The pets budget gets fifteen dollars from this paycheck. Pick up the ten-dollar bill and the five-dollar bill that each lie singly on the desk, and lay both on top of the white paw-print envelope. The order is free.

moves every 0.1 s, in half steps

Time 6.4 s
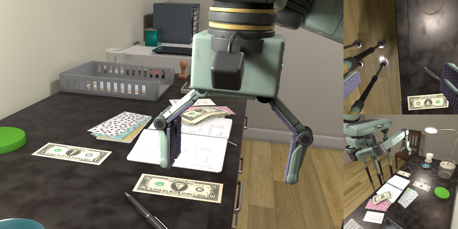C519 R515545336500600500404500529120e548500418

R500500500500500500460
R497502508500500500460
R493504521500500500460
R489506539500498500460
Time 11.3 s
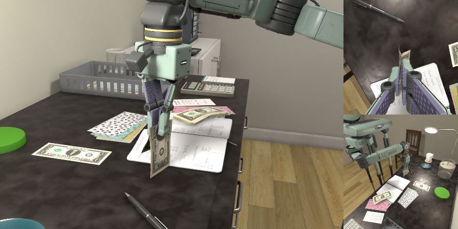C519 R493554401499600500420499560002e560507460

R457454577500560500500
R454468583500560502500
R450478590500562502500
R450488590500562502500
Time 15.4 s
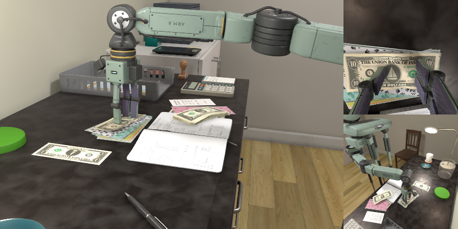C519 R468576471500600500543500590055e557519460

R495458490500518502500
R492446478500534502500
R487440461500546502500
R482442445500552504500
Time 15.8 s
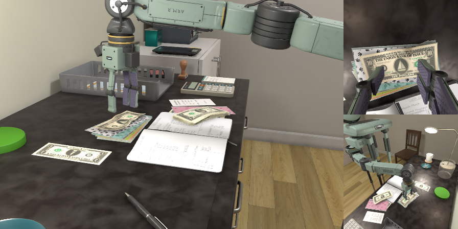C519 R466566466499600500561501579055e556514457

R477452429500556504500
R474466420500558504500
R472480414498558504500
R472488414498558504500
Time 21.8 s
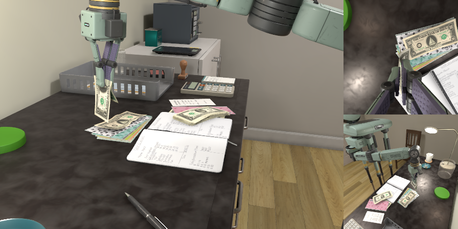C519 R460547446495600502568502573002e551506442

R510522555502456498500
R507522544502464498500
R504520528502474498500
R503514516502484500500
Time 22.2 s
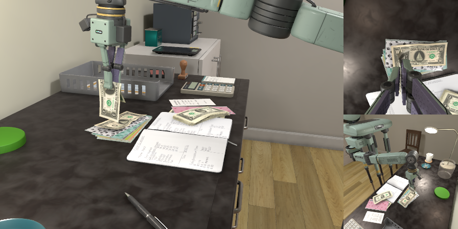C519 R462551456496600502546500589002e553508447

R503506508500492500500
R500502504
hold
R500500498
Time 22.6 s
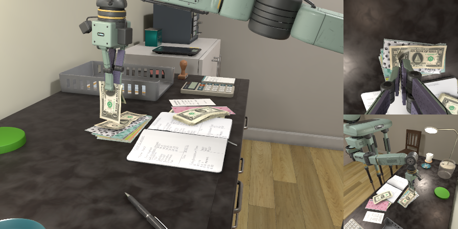C519 R462552457496600502542500591002e553508447

hold
hold
R505516508504506498500
R509534517510512493500
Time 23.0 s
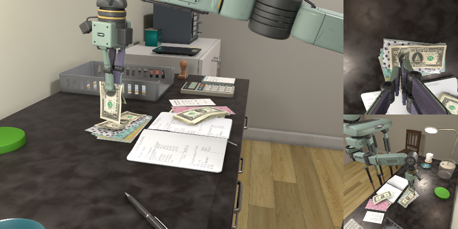C519 R462552456496600502543500590002e553508448

R519546537519510487500
R526546552527504482500
R530546562531502478500
R526546556527500480500
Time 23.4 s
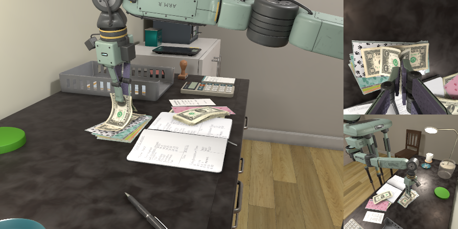C519 R467563467509598519547479586002e551513446

R516546531513500489500
R505542510496500500500
R498538498481500509500
R496536494473500516540
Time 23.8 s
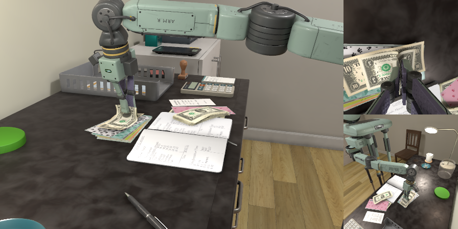C519 R469572471511597520546478586002e552517450

R498524496469500518540
R498514494469500516540
R500508496479500510540
R500502498492500505540
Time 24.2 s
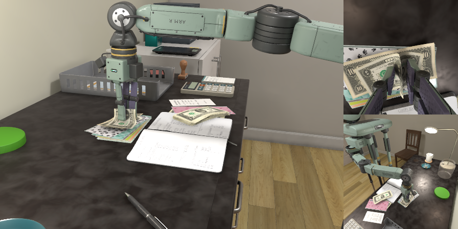C519 R469575470501600501548499588024e558519462

hold
hold
hold
hold
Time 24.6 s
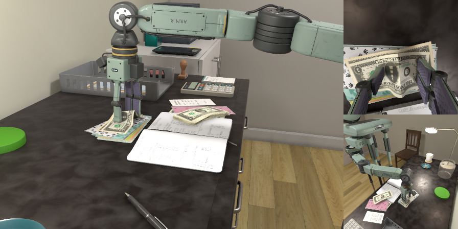C519 R469575470500600500548500588055e559519462

R500500500
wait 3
R500488500500500500535
R500474500
R500456500
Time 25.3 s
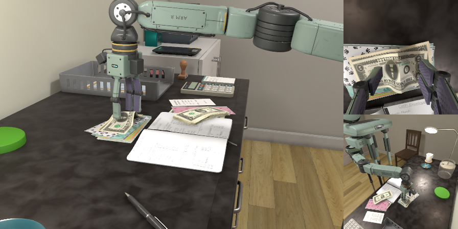C519 R469571470500600500548500588064e559517462

R502444500
R502428500
R504424500
R502430498
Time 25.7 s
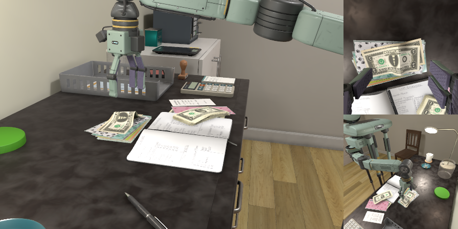C519 R469557470500600500548500588091e558511459

R502446498
R500460498
R500474500
R500488500
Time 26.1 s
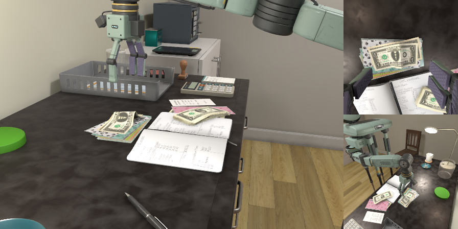C519 R469549470500600500548500588091e557507455

hold
hold
hold
hold
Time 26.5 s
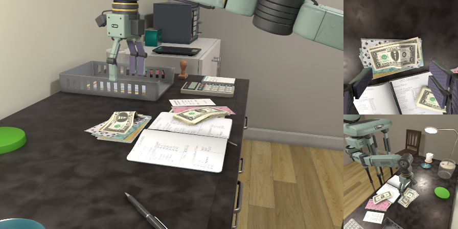C519 R469549470500600500548500588091e557506454

R500500500
hold
hold
hold
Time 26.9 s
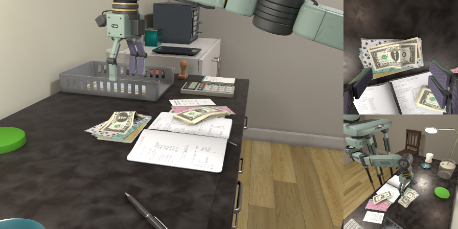C519 R469549470500600500548500588091e557506454

done
